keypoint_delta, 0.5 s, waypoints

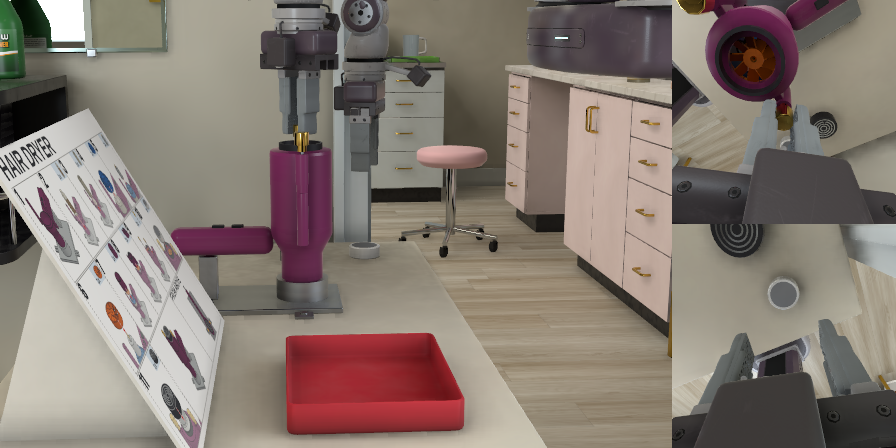R 44 209 1526, 0 100 0, 20 0 98, 62. L -49 133 1319, 0 100 0, -79 0 62, 16. Base. Camera 361, 0 20 98, 100 0 0

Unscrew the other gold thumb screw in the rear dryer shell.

R500500500500500500500500500 L500500500510500469489500531 B500500500
